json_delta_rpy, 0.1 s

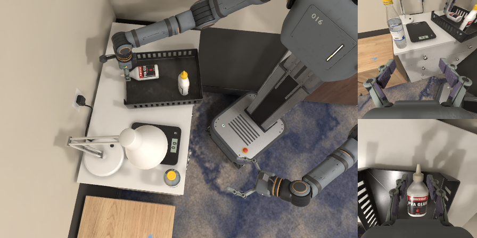R 557 -489 1002, 9 -6 -99, -52 -86 0, 47. L 504 142 1092, 44 -77 -47, -87 -50 0, 102. Camera 721 95 2077, -19 -23 -95, -78 62 0

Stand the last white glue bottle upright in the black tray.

{"right": {"position": {"x": -0.1, "y": -0.5, "z": -2.8}}}
